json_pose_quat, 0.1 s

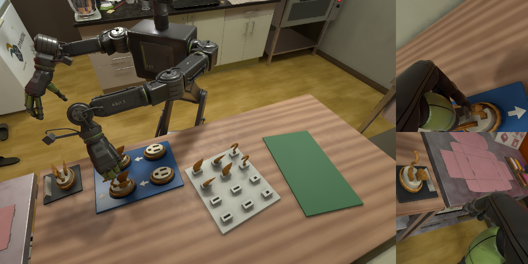R 492 -269 197, 1 0 -100, 100 -8 1, 96, tips 15 -12 123, 21 106 124, 4 106 125, -13 107 122, -28 104 102. L 654 62 117, 0 0 -100, -59 -81 0, 0, tips 14 -42 124, 17 -50 125, 6 -44 70, -10 -41 62, -21 -40 56. Base. Camera 912 444 728, -65 -19 -73, -30 95 2
{"right": {"position": [0.492, -0.269, 0.197], "rotation": [0.004, 0.736, 0.677, 0.005], "gripper": 0.096, "thumb": [0.015, -0.012, 0.123], "index": [0.021, 0.106, 0.124], "middle": [0.004, 0.106, 0.125], "ring": [-0.013, 0.107, 0.122], "little": [-0.028, 0.104, 0.102]}, "left": {"position": [0.654, 0.062, 0.117], "rotation": [0.002, 0.952, -0.308, -0.001], "gripper": 0.000, "thumb": [0.014, -0.042, 0.124], "index": [0.017, -0.050, 0.125], "middle": [0.006, -0.044, 0.070], "ring": [-0.010, -0.041, 0.062], "little": [-0.021, -0.040, 0.056]}, "base": [0.000, 0.000, 0.000]}

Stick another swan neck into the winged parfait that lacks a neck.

{"right": {"position": [0.493, -0.269, 0.197]}, "left": {"position": [0.653, 0.063, 0.109], "rotation": [0.003, 0.951, -0.308, -0.003], "thumb": [0.015, -0.048, 0.122], "index": [0.018, -0.043, 0.122], "middle": [0.006, -0.043, 0.069], "little": [-0.021, -0.039, 0.056]}}
